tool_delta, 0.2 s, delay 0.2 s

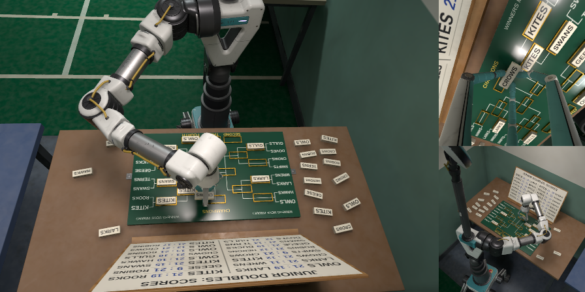R 17 888 320, 0 100 -1, -5 1 100, 24, tips 0 -22 199, 13 10 198, -14 10 198. Base. Camera 1743, 7 87 50, 100 -8 0

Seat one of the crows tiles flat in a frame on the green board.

R458496509501499498485t500509498i498492498m501494499 B500500500
